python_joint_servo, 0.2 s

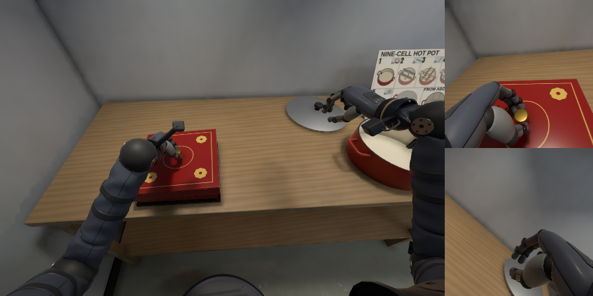R joints 11 43 23 126 53 -74 4, 519 -370 237, 49 8 -87, 85 15 50, 13, tips 15 33 125, 24 61 125, 6 61 125, -10 40 66, -22 39 60. L joints 26 18 -30 122 5 -94 70, 540 103 102, 24 -37 -90, -90 -44 -6, 21, tips 15 -27 124, 23 -63 125, 6 -64 125, -10 -43 56, -22 -42 51. Torso joints 649. Base. Camera 129 -9 559, 67 -7 -74, -11 -99 0
right.servo_j([0.191, 0.749, 0.395, 2.196, 0.930, -1.285, 0.065])
right.gripper.move(0.013)
right.move_thumb(0.015, 0.033, 0.125)
right.move_index(0.024, 0.061, 0.125)
right.move_middle(0.006, 0.061, 0.125)
right.move_ring(-0.010, 0.040, 0.066)
right.move_little(-0.022, 0.039, 0.060)
left.servo_j([0.452, 0.312, -0.524, 2.134, 0.092, -1.644, 1.215])
left.gripper.move(0.021)
left.move_thumb(0.015, -0.027, 0.124)
left.move_index(0.023, -0.063, 0.125)
left.move_middle(0.006, -0.064, 0.125)
left.move_ring(-0.010, -0.043, 0.056)
left.move_little(-0.022, -0.042, 0.051)
torso.move(0.649)
base.move(0.000, 0.000, 0.000)

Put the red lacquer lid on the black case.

right.servo_j([0.189, 0.748, 0.397, 2.197, 0.931, -1.285, 0.065])
right.move_index(0.024, 0.060, 0.125)
right.move_middle(0.006, 0.060, 0.125)
left.servo_j([0.440, 0.308, -0.544, 2.149, 0.062, -1.644, 1.223])
left.gripper.move(0.007)
left.move_thumb(0.019, -0.056, 0.113)
left.move_index(0.021, -0.049, 0.121)
left.move_middle(0.005, -0.051, 0.120)
left.move_ring(-0.011, -0.042, 0.056)
left.move_little(-0.021, -0.041, 0.051)
